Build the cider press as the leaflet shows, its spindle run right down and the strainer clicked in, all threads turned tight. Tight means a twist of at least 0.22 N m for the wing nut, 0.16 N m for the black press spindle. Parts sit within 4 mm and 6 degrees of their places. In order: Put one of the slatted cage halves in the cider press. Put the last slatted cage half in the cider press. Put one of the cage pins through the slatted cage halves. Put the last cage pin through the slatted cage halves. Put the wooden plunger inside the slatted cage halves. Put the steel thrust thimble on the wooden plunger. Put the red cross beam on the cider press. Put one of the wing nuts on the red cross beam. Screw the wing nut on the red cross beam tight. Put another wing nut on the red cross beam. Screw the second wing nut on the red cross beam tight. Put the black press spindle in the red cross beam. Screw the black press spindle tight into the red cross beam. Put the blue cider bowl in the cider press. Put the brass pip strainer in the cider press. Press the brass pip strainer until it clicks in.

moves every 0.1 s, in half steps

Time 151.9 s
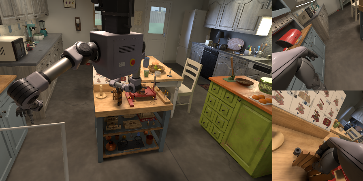C526 R465702656500600500525500597008t515533625i521558625m505554626r488556621l471552610e507643566 L330676482500600500571500430096t515512623i526395624m505394625r484394622l460398603e386585407

Rt502522492i499488496m500495497r501493500
Rt505540480i498478491m500490495
Rt508549468i498471485m500485492
Ri498471484r501493497
R500496500i498470484m500484491r501491496l500499500
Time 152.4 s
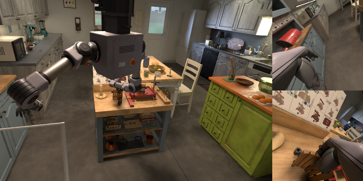C526 R465702656500600501525500597003t515538623i521557625m505555625r489551622l471552610e507643566 L330676482500600500571500430096t515512623i526395624m505394625r484394622l460398603e386585407

R500490500
R500474502
R499454506500498498500
R497432510503494492500
R496416518506488483500
